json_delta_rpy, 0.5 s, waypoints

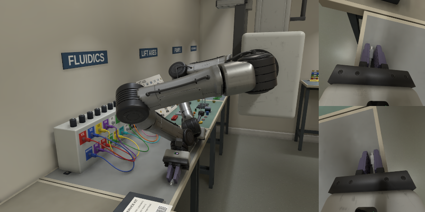R 290 -182 22, -2 -82 -57, -100 2 0, 13. L 294 242 22, -2 82 -57, 100 2 0, 14. Base. Camera 52 976 494, 35 -90 -25, -93 -36 -2

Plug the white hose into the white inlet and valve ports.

{"right": {"position": {"x": 8.4, "y": -0.1, "z": 31.2}, "rotation": {"roll": 1.0, "pitch": -0.2, "yaw": 3.5}, "grip": 0.00}, "left": {"position": {"x": 4.3, "y": -0.5, "z": 30.1}, "rotation": {"roll": -0.5, "pitch": 0.0, "yaw": -3.5}, "grip": 0.00}}
